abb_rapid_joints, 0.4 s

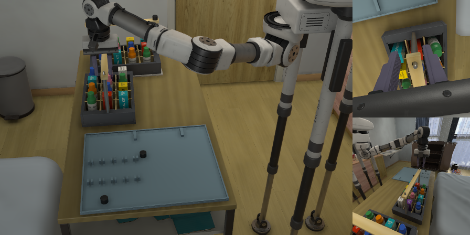R joints -38 103 80 73 -100 -103 50, 834 -2 239, 0 0 -100, 100 3 0, 34. Torso joints 630. Base. Camera 747 1297 959, -10 -81 -58, -99 12 0
MoveAbsJ [-37.6,102.9,80.2,73.4,-99.9,-102.9,50.1], vmax, fine, tool0;
g_MoveTo 34.0;
Set_torso [629.9];
Set_base [0.0,0.0,0.0];

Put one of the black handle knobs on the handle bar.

MoveAbsJ [-46.4,100.2,81.5,72.8,-97.3,-101.1,58.3], vmax, fine, tool0;
Set_base [-0.2,0.2,0.0];
